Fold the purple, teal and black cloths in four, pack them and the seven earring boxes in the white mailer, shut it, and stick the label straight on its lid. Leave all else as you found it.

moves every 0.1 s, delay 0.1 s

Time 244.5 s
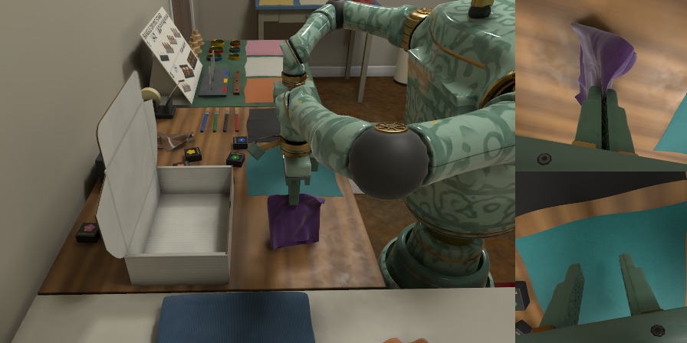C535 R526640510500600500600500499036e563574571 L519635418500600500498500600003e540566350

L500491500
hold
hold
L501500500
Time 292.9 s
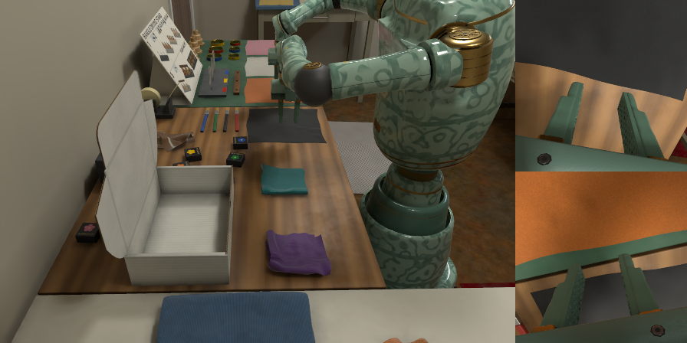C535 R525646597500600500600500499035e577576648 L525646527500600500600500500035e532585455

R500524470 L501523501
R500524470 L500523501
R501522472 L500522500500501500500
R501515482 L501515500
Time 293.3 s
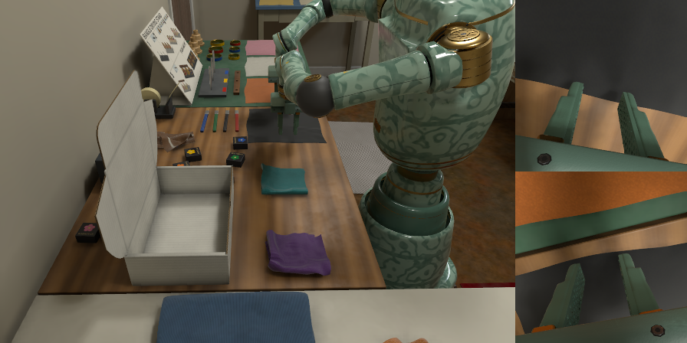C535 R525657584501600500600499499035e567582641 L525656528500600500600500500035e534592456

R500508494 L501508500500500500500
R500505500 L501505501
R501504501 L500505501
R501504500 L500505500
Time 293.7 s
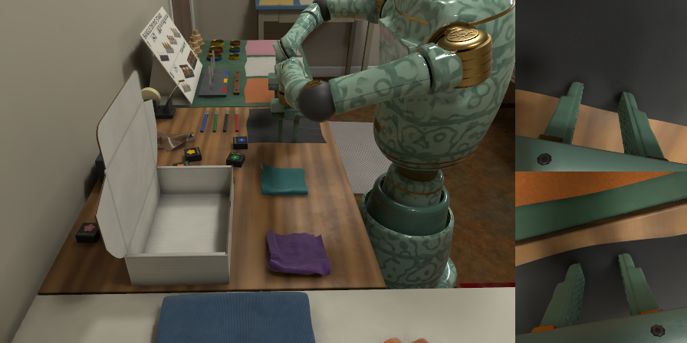C535 R525661581500600500600500499035e564585639 L525661528500600500600500499035e535596457

R500504500 L501504499
R500503500 L501503499
hold
R500502500500500500496 L500503499500500500496
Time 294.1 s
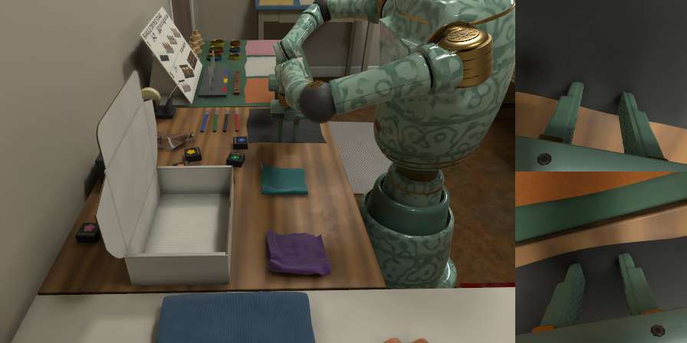C535 R525662581500600500600500499035e564586639 L525661528500600500600500499035e535596457

hold
hold
hold
R500502501500500500496 L500503499500500500495
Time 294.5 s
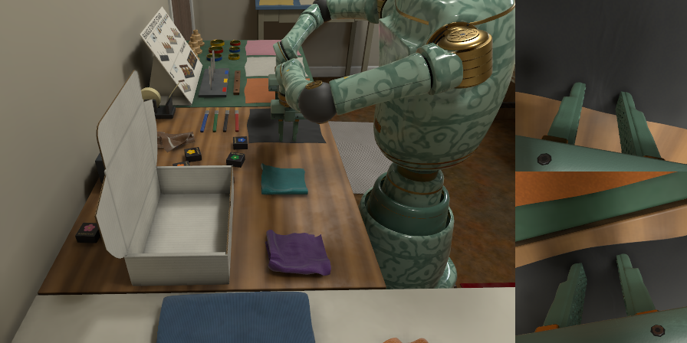C535 R525662581500600500600500499031e563586638 L525661528500600500600500499032e535596457

hold
R500502500500500500496 L500503500500500500496
hold
R501502501500500500496 L500503499499500500496
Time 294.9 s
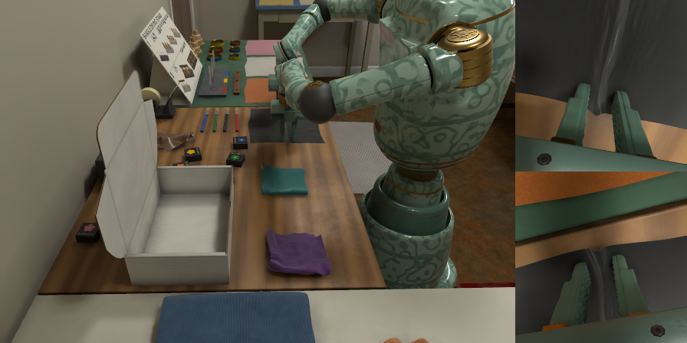C535 R525662581500600500600500499024e563586638 L525661528500600501600500499023e535596457

hold
hold
R500502501500500500495 L500503499500500500495
hold
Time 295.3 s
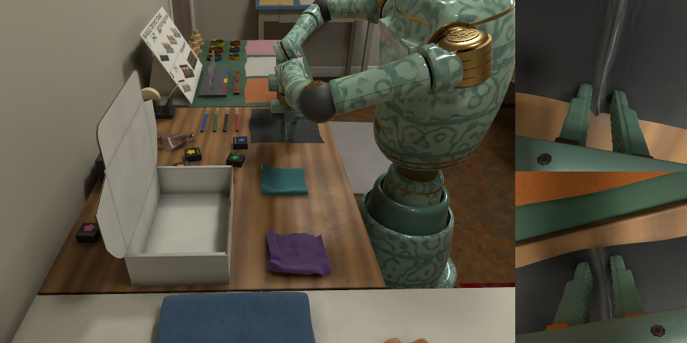C535 R525662581500600500600500499015e564586639 L525661528500600500600500499015e535596457

hold
R500502500501500500497 L500503499500500499497
L500503499500500499497
hold
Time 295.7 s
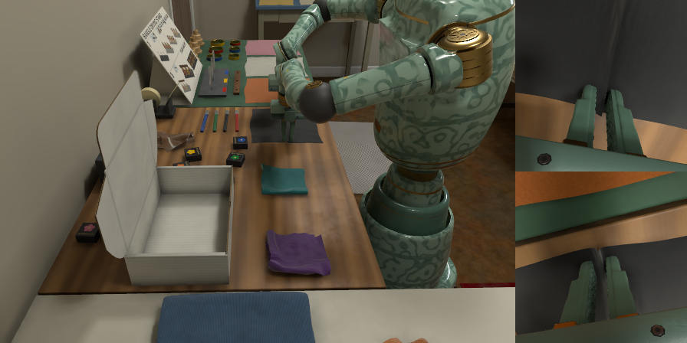C535 R525662581500600500600500499012e563586638 L525661528500600500600500499012e535596457

hold
R500502501500500500497 L500503500500500500497
R500502501500500500505 L500503500500500500505
hold
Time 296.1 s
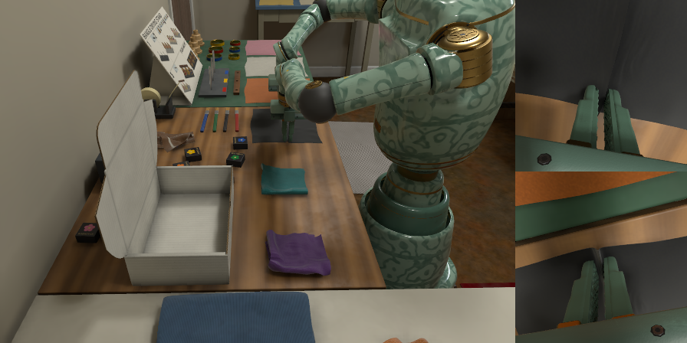C535 R525662581500600500600500499007e563586638 L525661528500600500600500499007e535596457

hold
R501502500500500500506 L501503499500500500505
hold
hold
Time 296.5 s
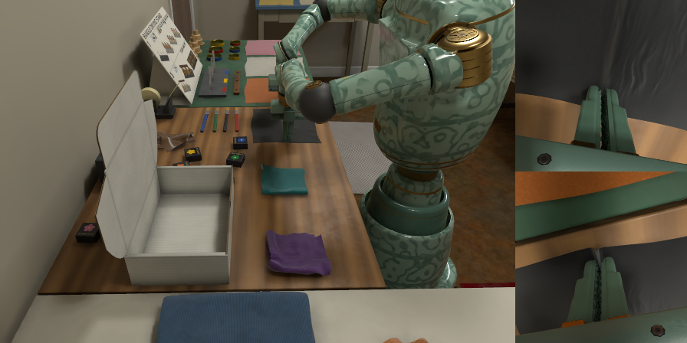C535 R525662581500600500600500499004e563586638 L525661528500600500600500499004e535596457

R500502501
R500502501500500500490 L501503500500500499490
hold
hold
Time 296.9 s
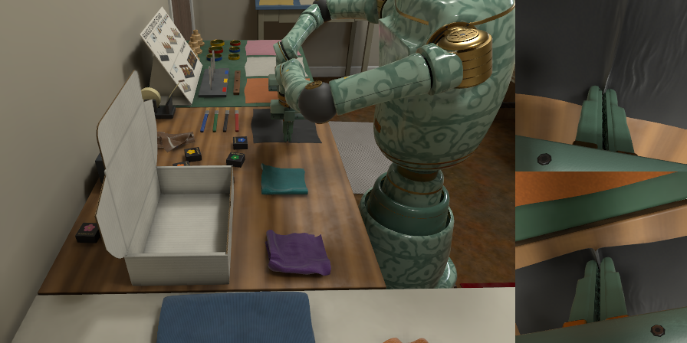C535 R525662581500600500600500499002e563586639 L525661528500600501600500499002e535596457

hold
hold
hold
hold
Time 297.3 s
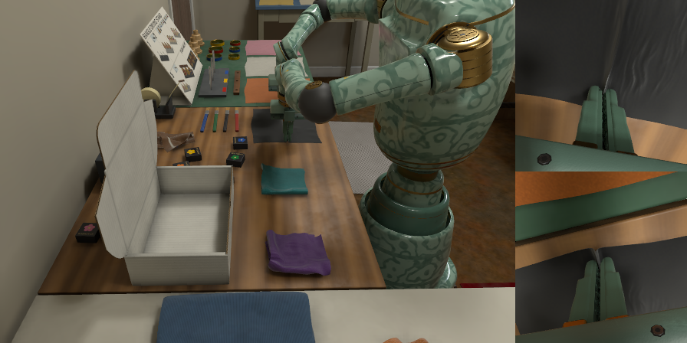C535 R525662581500600500600500499002e564586639 L525661528500600501600500499002e535596457

hold
R500496500 L501497499
R500489500 L501490499
R501484500 L500484500
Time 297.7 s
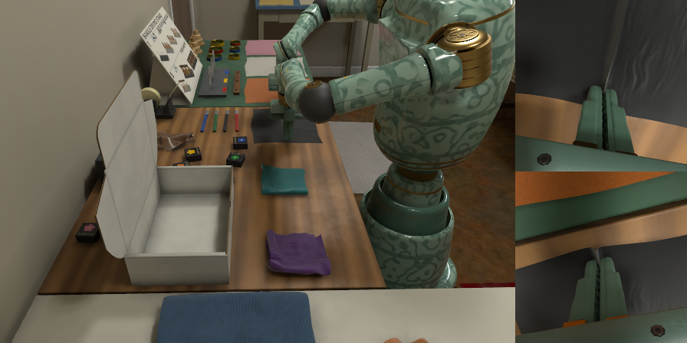C535 R525661581500600500600500499002e564586639 L525660528500600500600500499002e535596457

R501483500 L501482500
R502479500 L502479500
R504474500 L504475500
R505472500 L505471500
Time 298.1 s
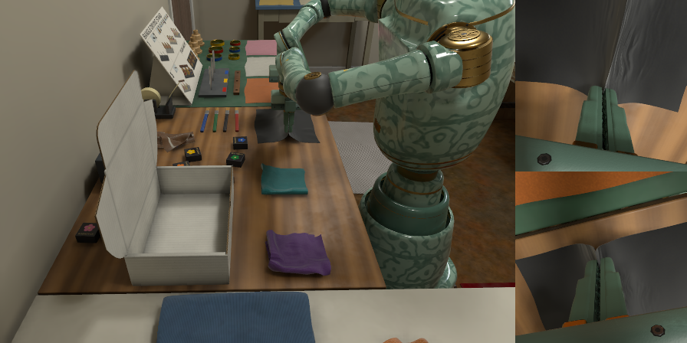C535 R526652581500600500600500499002e564582640 L525652528500600501600500499002e534591456

R506472500 L505471499
R507474500 L507474499499500500500e497483500
R509475500 L509476500
R510476500 L510476500
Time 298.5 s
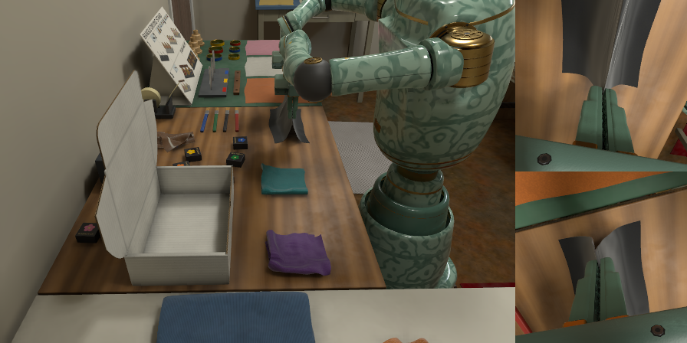C535 R528640581500600500600500499002e566577642 L528640528500600500600500499002e532582455

R510478500 L510477500
R511485499 L511484500
R512492499 L512492500
R513495500 L513496500
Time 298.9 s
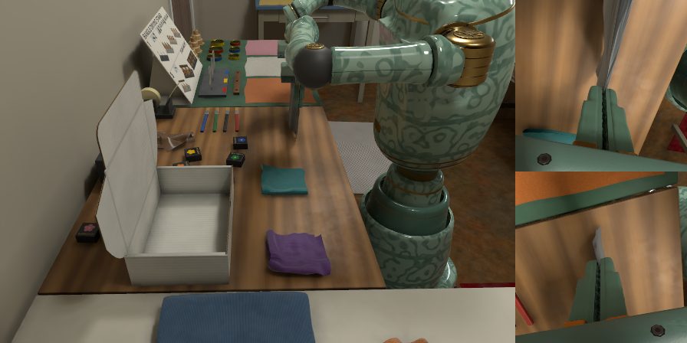C535 R533632581499600500600501499002e568573643 L533631528500600500600500499002e531575456

R512496500 L512496499
R508497500 L508497499
R503499500
L500500500
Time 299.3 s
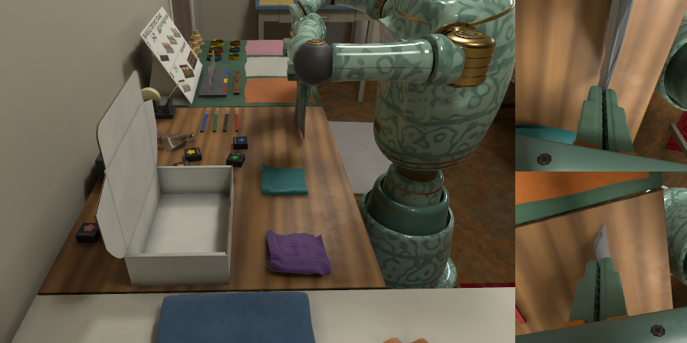C535 R537631581500600501600500499002e571572645 L537630528500600500600500499002e531573456

hold
hold
hold
hold
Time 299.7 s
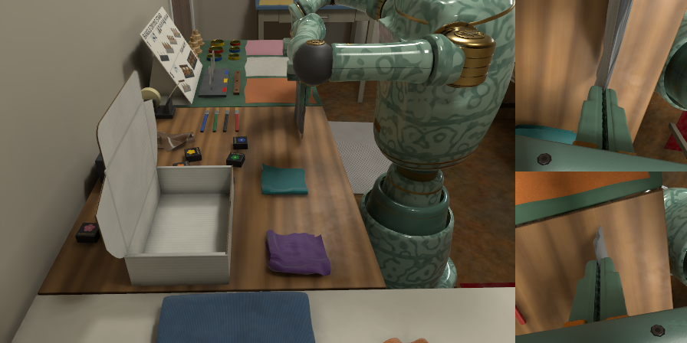C535 R537631581500600500600500499002e571572645 L537630528500600500600500499002e531573456

hold
hold
hold
hold
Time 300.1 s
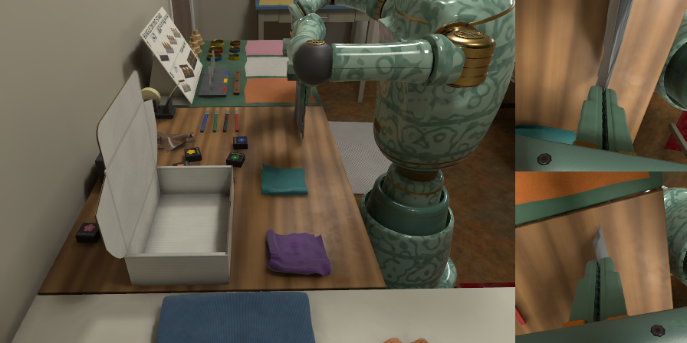C535 R537631581500600500600500499002e571572645 L537630528500600500600500499002e531573456

hold
hold
hold
R500500500 L500500500
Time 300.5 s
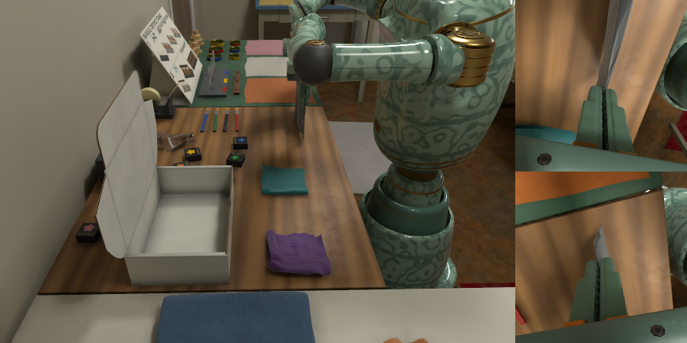C535 R537631581500600500600500499002e571572645 L537630528500600500600500499002e531573456

R497504500500500499500 L498504500500499499500
R495508500500500498500e495500497 L495508500500500498500
R494509500500500498500 L493510500500500498500
R493509500500500498500 L493509500500500498500
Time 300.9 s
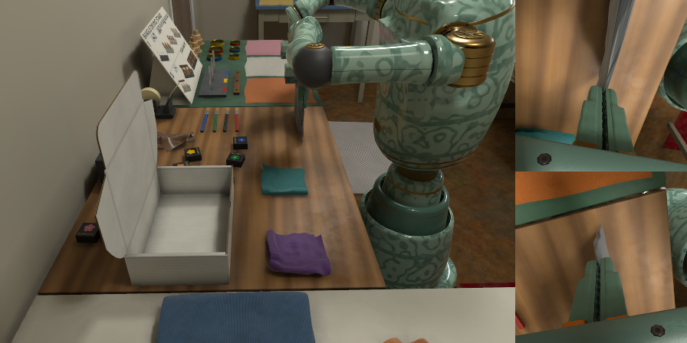C535 R535633581502600500600498499002e569572644 L535633528502600500600498499002e531575456

R491510500500500497500 L492510500500500497500
R489511500500500496500 L489511500500500497500
R488512500500500496500 L488512500500500496500
R488512500500500496500 L488512500500500496500
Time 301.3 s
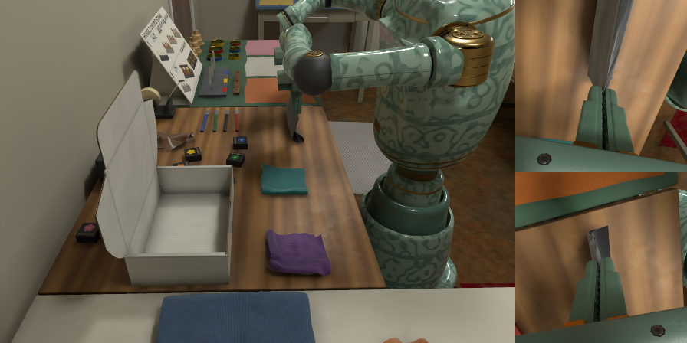C535 R531638581508600500600492499002e566574642 L531638528507600500600493499002e532579456

R487513500500500496500 L487513500501500496500
R486514500500500496500 L486514499501500496500
R486515500500500495500 L486515499500500495500
R486515500500500495500 L486515500500500495500
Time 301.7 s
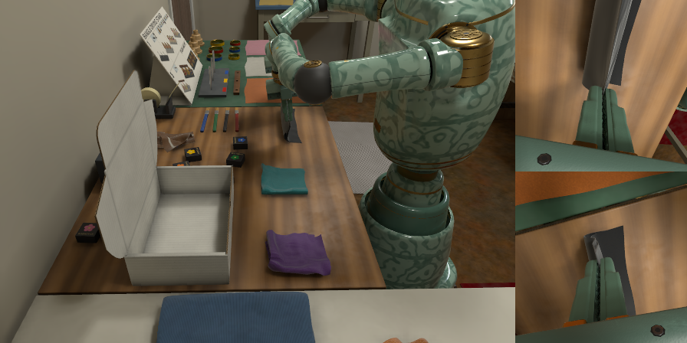C535 R525644581513599500599487499002e561577638 L525643528514599500599486499002e532585457

R486515500500500496500 L486515500500500496500
R486515500500500496500 L485515500500500496500
R486515500500500496500 L485515500500500496500
R486515500500500495500 L486515500500500496500
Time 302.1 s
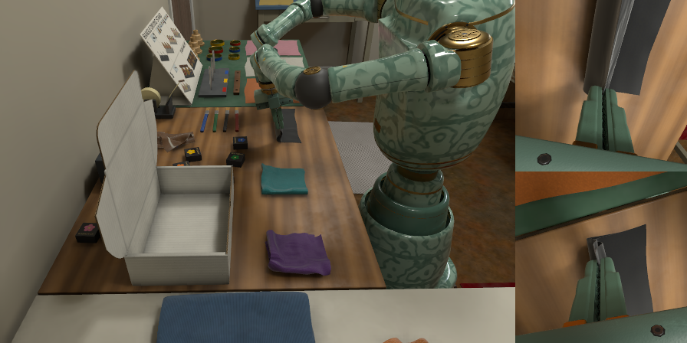C535 R518651581522598500598478499002e555580633 L518651528522598500597478499002e534590461

R486512500500500496500 L487513500500500496500
R488509500500500497500 L487510500500500497500
R488508501500500498500 L488508500500500498500
R489507500500500498500 L489506500500500498500
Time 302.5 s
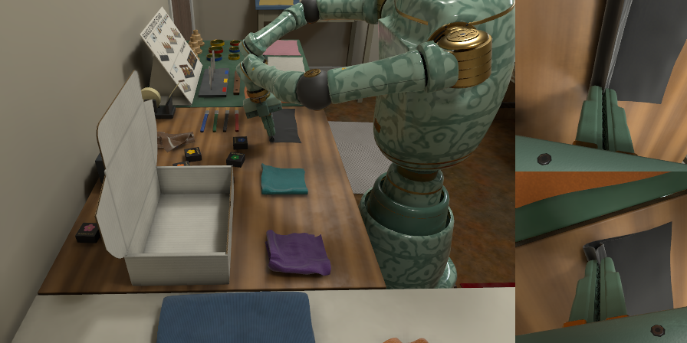C535 R512657581528596500596472500002e550584627 L512656528528596500596472499002e535593467

R493504500 L493504500
hold
hold
hold
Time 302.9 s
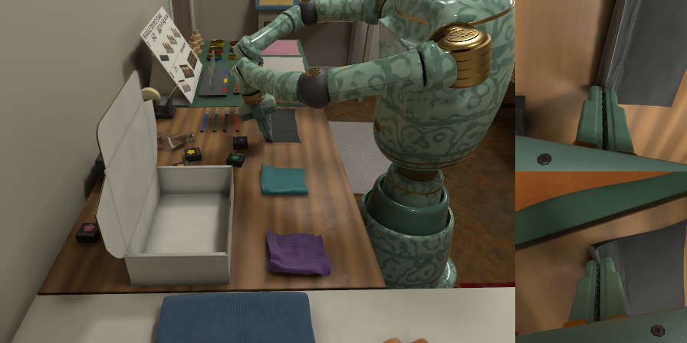C535 R509659581529596500596471500002e548585624 L509658528530596500596470499002e536594471

hold
R500499500500500500510 L500499499500500500510
R501498500500500500520 L500498499500500500520
hold
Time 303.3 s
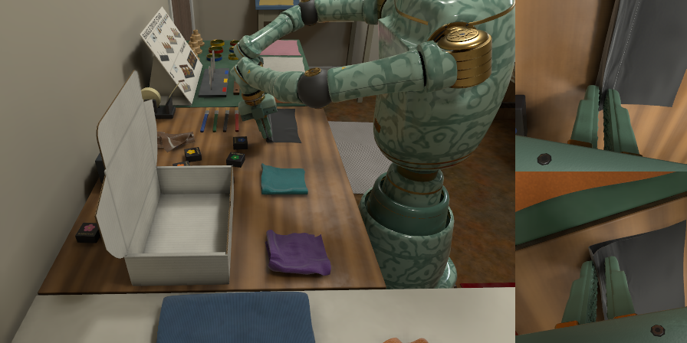C535 R509658581529596500596471500022e548585624 L509658528529596500596471499021e536594471

R500498500 L500498500
R497497500501500503500 L498497500500500504500
R494496500501500507500 L495496500500500507500
R493496500500500509500 L493496500500500508500
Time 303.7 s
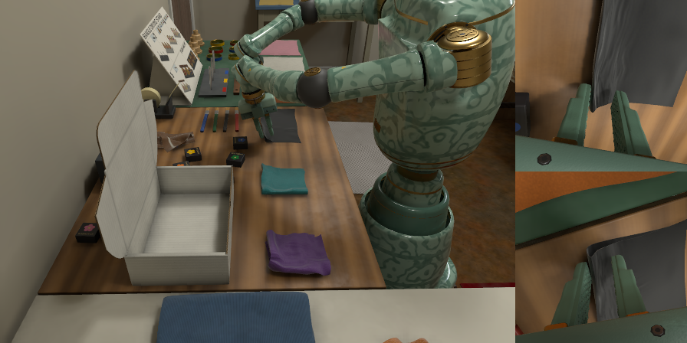C535 R508658581526596500596474499022e548585624 L508657528526597500597474499022e536593470

R494495500499500509505 L494495501500500509505
R496491499500500508500 L496491500500500509500
R498487499500500508500 L498487499500500508508
R499486499500500508500 L499486499500500507500
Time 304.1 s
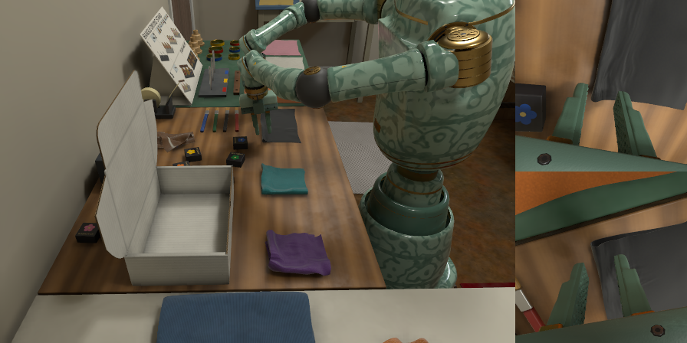C535 R506655581514599500599486499027e551584628 L506654528513599500599487499030e535592466

R500486500500500507505 L499486500500500507500
R500486500500500507500 L500487501500500507500
R501486502500500507500 L500487500500499506504
R506489508 L503490503500493503500
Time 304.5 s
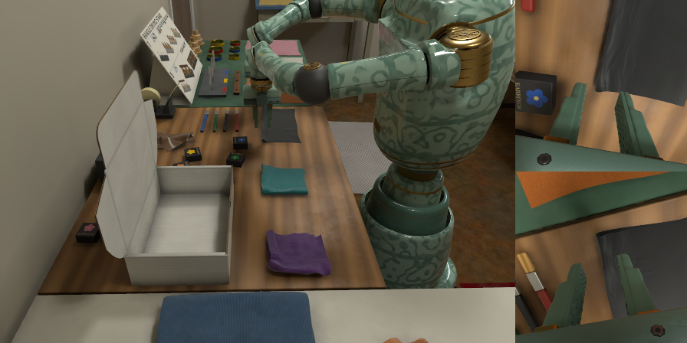C535 R506649581502600500600498499032e554581632 L505648528502600500600498499034e533588462

R512491515 L505494507500487501500
R515492519 L507497510500485500500
R516492520500500500503 L507497510500485500505
R516492519 L507497508500484500500
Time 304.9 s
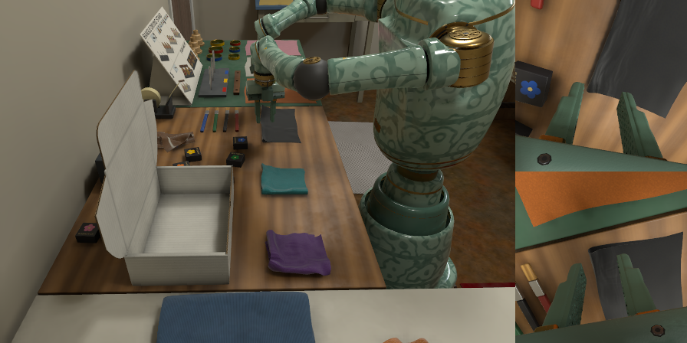C535 R511645588500600500600500499032e560579637 L507646531500600500598500518039e533585463

R515492519 L507496508500484500500
R515492519 L507496509500485500500
R516492518 L507497509500485500504
R516492519 L507497509500484500500
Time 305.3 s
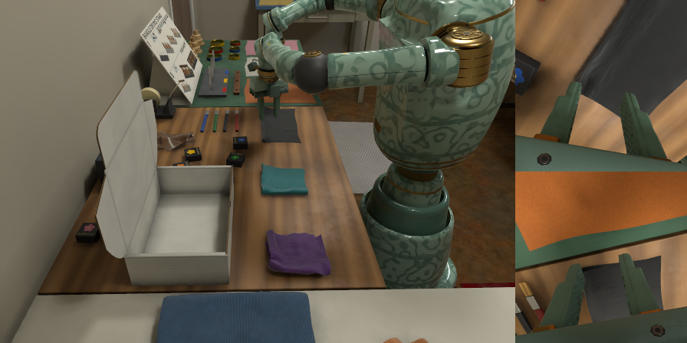C535 R517641596499600500600501499035e570577644 L510644535500600500591500541043e533583466

R515492519 L507496509500484500500
R515492519 L507496509500485500500
R514492517 L507497509500485500504
R509495510 L507497509500484500500
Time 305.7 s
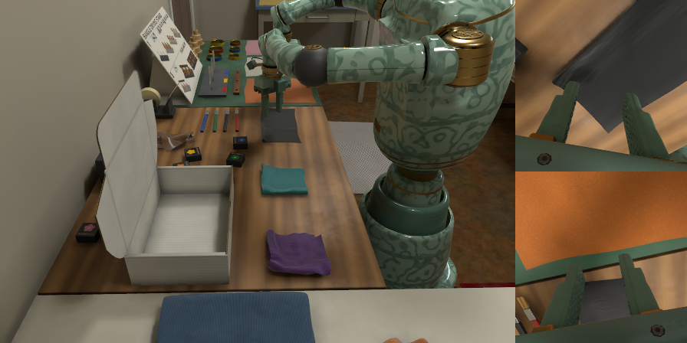C535 R524638605499600500600501499035e580575649 L513643539500600500579500562047e533580470

L507497508500484500500
L507497508500485501500
R501500500 L507497509500485501505
L507496509500485500500
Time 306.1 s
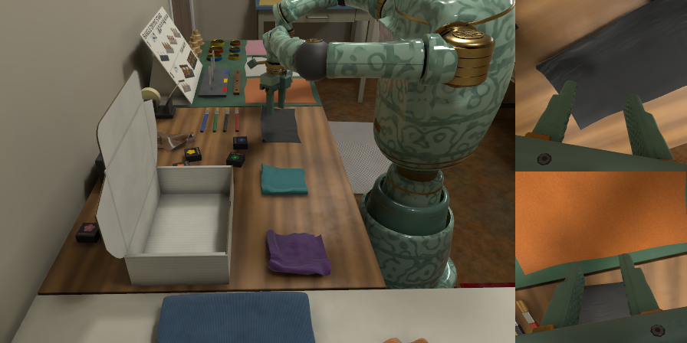C535 R525637606500600500600500499035e583574650 L516642542500600500564500577047e533577473

L507496509500484500500
L507497509500484500500
L507497509501485500504
L507496509501485500500
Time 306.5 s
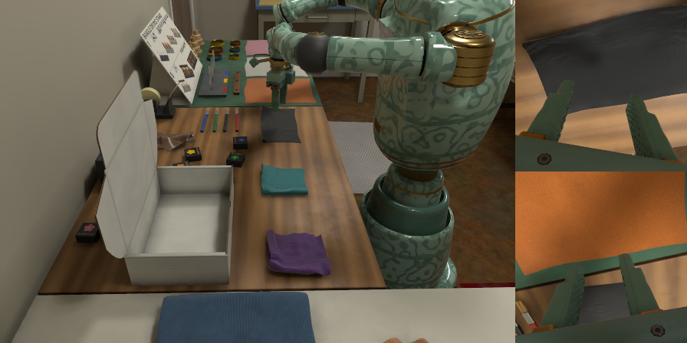C535 R525637606500600500600500499035e583574650 L519641547500600500541500591056e534575477

L507496509500484500500
L507497509500484500500
L507497508500485500504
L507496508500485500500
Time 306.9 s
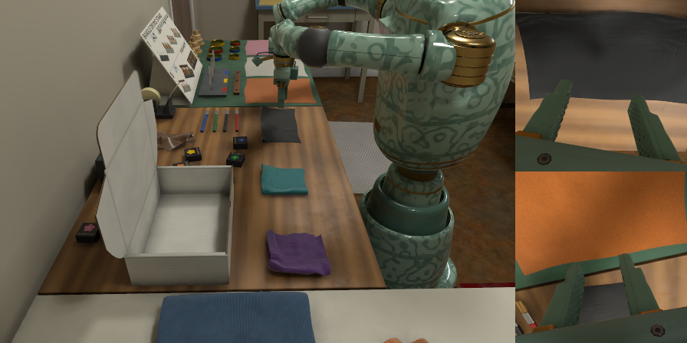C535 R526637606500600500600500499035e583574650 L522640551500600500517500599060e535572481

L506496508500486500500
L504498505500491500500
hold
hold
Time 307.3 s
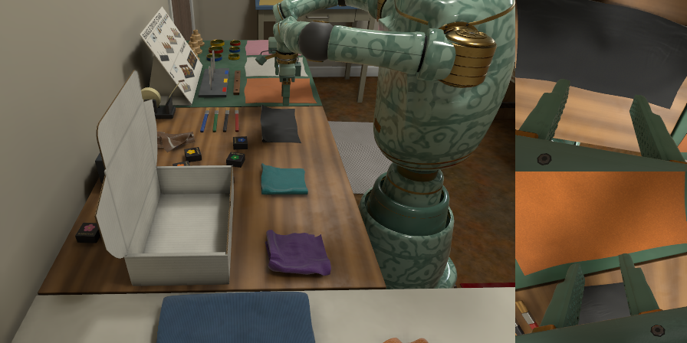C535 R526637606500600500600500499035e583574650 L524639554500600500500500600060e537570484

L497508500
L494517501
L492521501
L492521501
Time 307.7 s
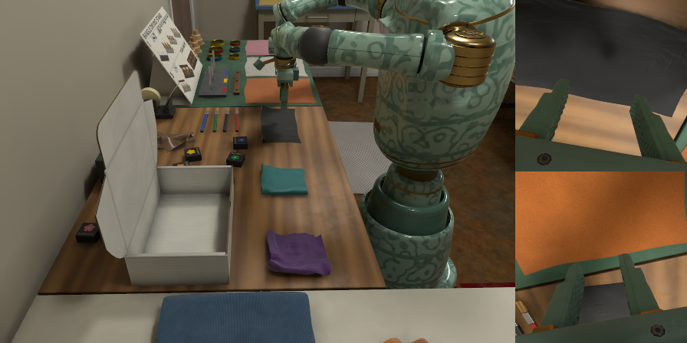C535 R526637606500600500600500499035e583574650 L522644554501600500500500600060e537573485

L493521501
L493521500
L493520500
L493519501
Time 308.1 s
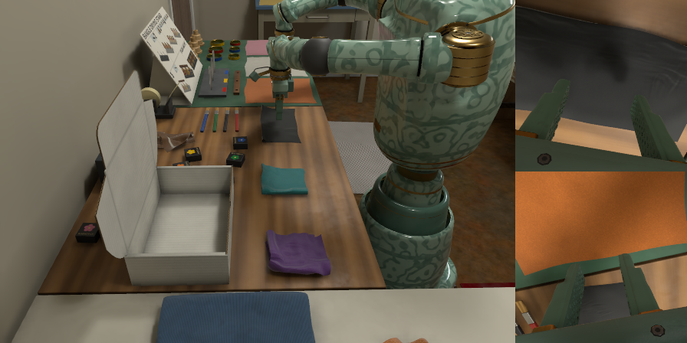C535 R526637606500600500600500499035e583574650 L519653554501600500501500600060e538580487

L496514501
L499509500
L500507499
L500507499
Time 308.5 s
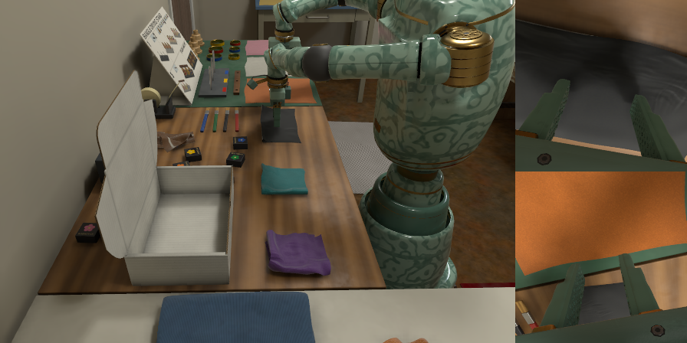C535 R525637606500600500600500499035e583574650 L517659555501600500501500600060e540585489

L501507500
L501506501
L500504500
L500504500500500500495
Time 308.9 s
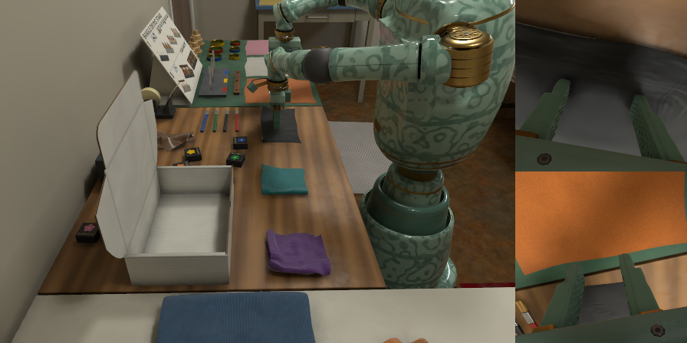C535 R526637606500600500600500499035e583574650 L517661555500600500500500600060e541586489

hold
hold
hold
L501504499500500500497
